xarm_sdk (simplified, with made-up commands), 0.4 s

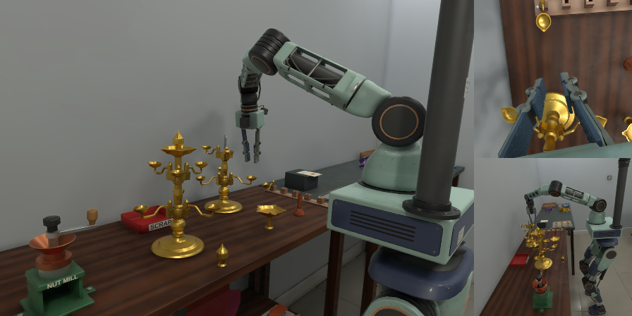R 628 -212 184, 4 -18 -98, -98 -21 0, 27. Base. Camera -216 786 413, 67 -72 -18, -73 -68 3
arm.set_servo_cartesian([628.2, -212.5, 183.8, 179.9, -10.7, -77.9])
arm.set_gripper_position(169)
base.move(0.0, 0.0, 0.0)

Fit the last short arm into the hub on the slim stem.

arm.set_servo_cartesian([654.9, -258.4, 135.9, 180.1, -11.5, -89.5])
